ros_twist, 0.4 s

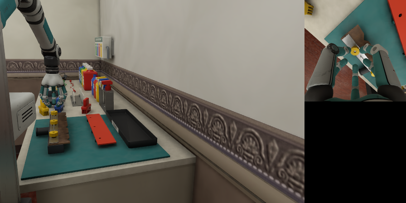R 703 -30 116, -1 2 -100, -98 -19 1, 46, tips 0 -31 147, 29 -9 147, 18 25 147, -18 25 147, -29 -9 147. Camera -502 -309 411, 96 -17 -23, -17 -99 3

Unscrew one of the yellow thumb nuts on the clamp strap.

twist: {linear: {x: 0.006, y: 0.000, z: -0.001}, angular: {x: -0.02, y: -0.01, z: -0.03}}
gripper: {position: 0.046}
thumb: {thumb_x: 0.000, thumb_y: 0.000, thumb_z: 0.000}
index: {index_x: 0.000, index_y: 0.000, index_z: 0.000}
middle: {middle_x: 0.000, middle_y: 0.000, middle_z: 0.000}
ring: {ring_x: 0.000, ring_y: 0.000, ring_z: 0.000}
little: {little_x: 0.000, little_y: 0.000, little_z: 0.000}
